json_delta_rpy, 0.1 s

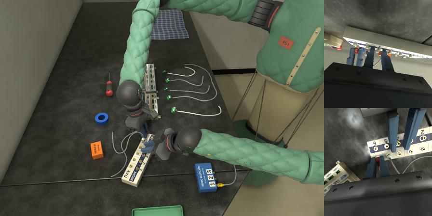R 890 -217 48, -10 20 -97, 90 44 0, 11. L 929 -166 43, 35 -71 -62, 90 44 0, 19. Camera 1230 228 765, -49 -50 -71, -72 69 1

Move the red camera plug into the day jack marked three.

{"right": {"position": {"x": 0.1, "y": -0.1, "z": 3.0}, "grip": 0.00}, "left": {"position": {"x": 0.3, "y": -0.2, "z": -0.3}}}
